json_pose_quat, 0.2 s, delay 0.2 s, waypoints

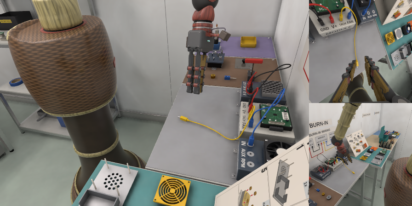R 504 -308 138, -18 -39 -90, -66 -63 40, 29. Base. Camera 351 -932 541, 1 81 -58, 99 -8 -10
{"arm": {"position": [0.504, -0.308, 0.138], "rotation": [0.219, 0.903, -0.371, -0.011], "gripper": 0.029}, "base": [0.000, 0.000, 0.000]}

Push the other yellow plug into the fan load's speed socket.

{"arm": {"position": [0.462, -0.311, 0.123], "rotation": [0.000, 0.905, -0.425, -0.030]}}
